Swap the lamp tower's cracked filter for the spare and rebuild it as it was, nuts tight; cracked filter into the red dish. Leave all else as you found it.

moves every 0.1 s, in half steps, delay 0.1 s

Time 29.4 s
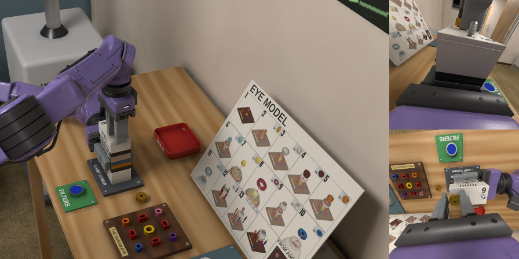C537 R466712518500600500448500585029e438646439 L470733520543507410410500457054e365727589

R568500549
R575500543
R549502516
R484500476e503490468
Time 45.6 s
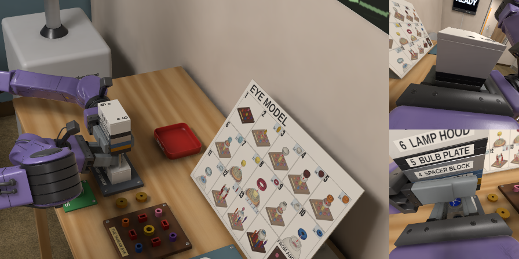C537 R468733529586531541543500410035e449674440 L471719520543507410410500457054e366722592

R496486498
R482490492
R463494482
R432500475e503512500
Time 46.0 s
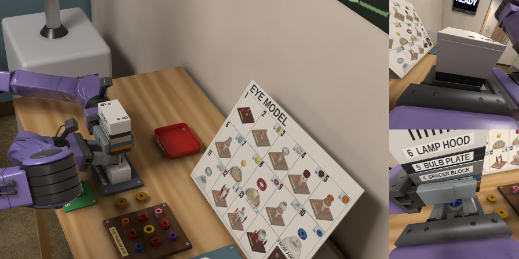C537 R466731528586531541543500410035e449673440 L471719520543507410410500457054e366722592

R400508471e502528517
R379520479e497548542
R371534497e495564563
R388544509500500500500e487574573 L497496500
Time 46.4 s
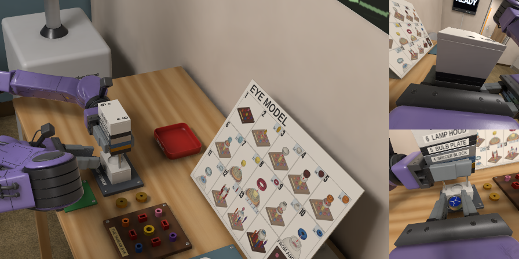C537 R450734525586531541543500410035e449679444 L471719520543507410410500457054e366722592

R414548515
R447548512
R471544507
R487536501
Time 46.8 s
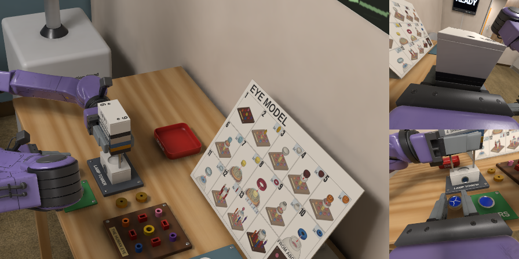C537 R439741527586531540543500410035e447688453 L470719520543507410410500457054e366722592

R494524500
R497510500500500500514
hold
hold
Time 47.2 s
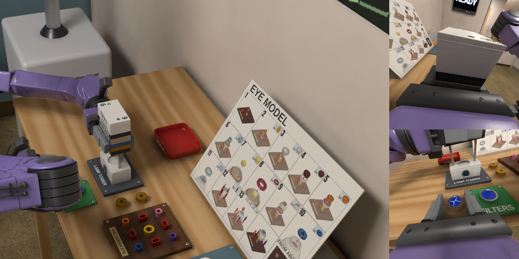C537 R439744527586531541543500410049e447689454 L470719520543507410410500457054e366722592

hold
R497490497
R492474494e505498488
R493462480500500500504
R498460459
R510468433
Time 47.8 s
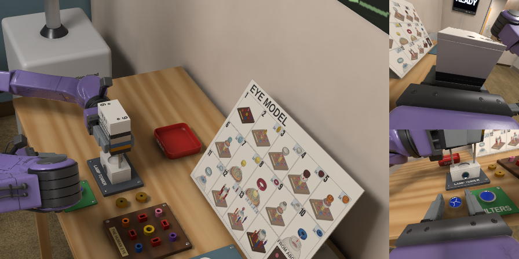C537 R438741525586531541543500410053e448688451 L471719520543507410410500457054e366721592

R521476415e520468420
R525486411e516468419
R521492425e511478428
R515494447
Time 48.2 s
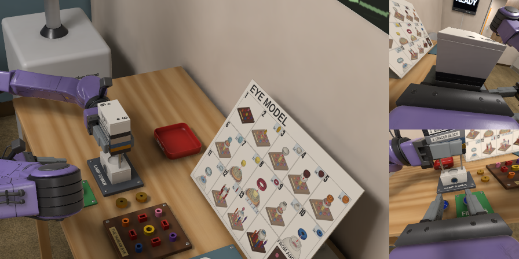C537 R441737513586531541543500410053e451683439 L471719520543507410410500457054e366722592

R508496469
hold
hold
hold
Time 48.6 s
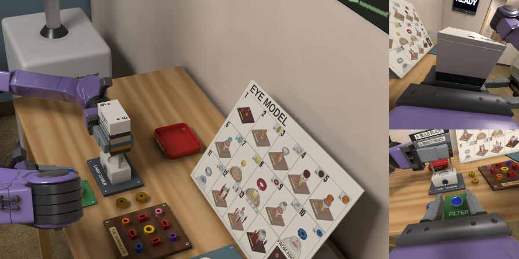C537 R442737508586531541543500410053e451682435 L471719520543507410410500457054e366722592

hold
R510512505
R519524510
R523534511
R519534507
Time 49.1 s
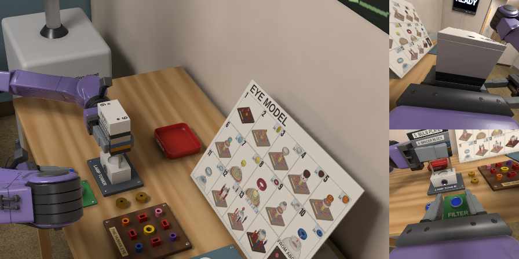C537 R444739509586531540543500410053e451681436 L470719520543507410410500457054e366722592

R511524503
hold
R500504500
hold
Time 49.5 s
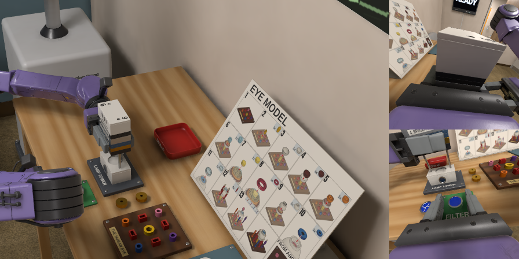C537 R447743509586531541543500410053e451682438 L471719520543507410410500457054e366722592

hold
R499500499500500500476
hold
hold
